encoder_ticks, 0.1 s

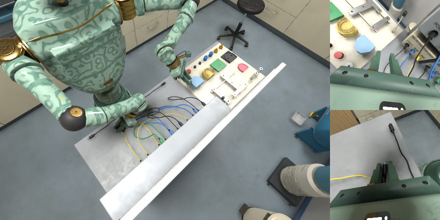R joints 84 -1 -120 84 135 -135 56, 368 -116 17, -7 -72 -69, -99 11 0, 19. L joints 100 64 -118 136 63 -105 -27, 443 330 141, 61 34 -71, 57 -81 10, 25. Torso joints 367. Base. Camera 718 -127 855, -29 31 -91, 67 75 4
3003,2042,687,3008,3582,516,2691,19,3183,2782,709,3600,2766,859,1740,25,367,0,0,2048

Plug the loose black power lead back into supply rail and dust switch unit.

3001,2028,687,2992,3587,515,2687,19,3184,2781,709,3600,2767,858,1741,25,367,0,0,2048
